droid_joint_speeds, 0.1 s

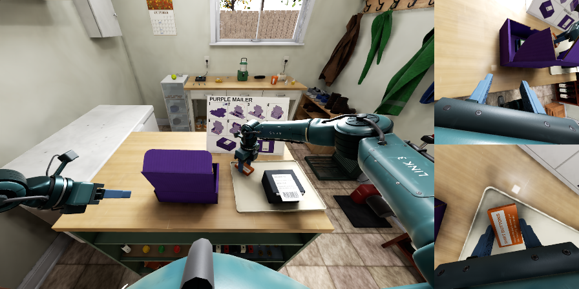R joints 88 24 -114 65 -82 66 3, 568 -179 31, 1 0 -100, 59 -81 1, 48. L joints 77 91 -90 132 -91 41 22, 383 258 157, 41 -48 -77, -35 -87 36, 55. Torso joints 479. Base. Camera 115 -8 539, 78 -7 -63, -9 -100 0

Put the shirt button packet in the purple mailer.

[0.29, -0.03, 0.12, 0.20, 0.09, 0.31, -0.07, 0.66, 0.00, -0.02, 0.00, -0.03, 0.01, 0.00, -0.01, 0.50, 0.000, 0.000, 0.000, 0.00]
